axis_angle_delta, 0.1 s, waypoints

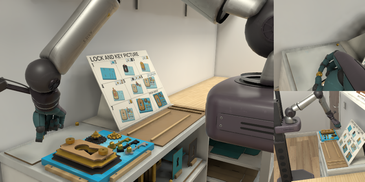R 607 150 51, 11 9 -99, 64 -77 0, 3, tips 18 34 106, 19 58 108, 6 45 65, -10 41 58, -22 41 53. Base. Camera 7 582 346, 53 -82 -22, -84 -55 0

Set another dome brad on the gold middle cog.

position: -5.9 -11.0 0.9; rotation: -0.48 0.81 -0.33 0.2; gripper: 0.1; thumb: 0.0 0.3 -0.1; index: 0.1 -0.3 -0.2; middle: 0.0 -0.1 0.1; ring: 0.0 0.1 -0.1; little: 0.1 -0.1 0.0
base: 0.0 0.0 0.0
